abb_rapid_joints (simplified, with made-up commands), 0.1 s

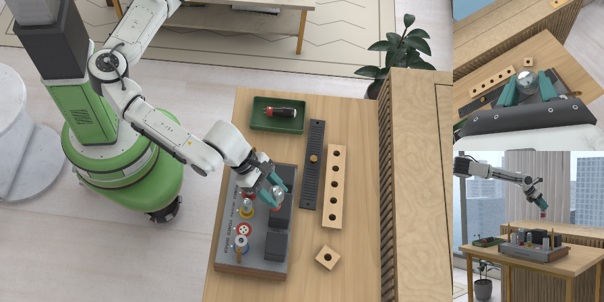R joints 121 92 -101 86 -83 34 -6, 577 -591 291, 59 -38 -71, -54 -84 0, 41. Torso joints 462. Base. Camera 469 -1087 1427, -1 49 -87, 100 -3 -3
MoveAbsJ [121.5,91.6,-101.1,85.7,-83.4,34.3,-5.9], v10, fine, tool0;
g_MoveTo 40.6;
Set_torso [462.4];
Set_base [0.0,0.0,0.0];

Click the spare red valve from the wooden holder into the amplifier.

MoveAbsJ [127.2,82.8,-97.2,81.2,-73.3,41.2,-33.1], v400, fine, tool0;
g_MoveTo 31.2;
Set_base [0.1,0.2,0.0];
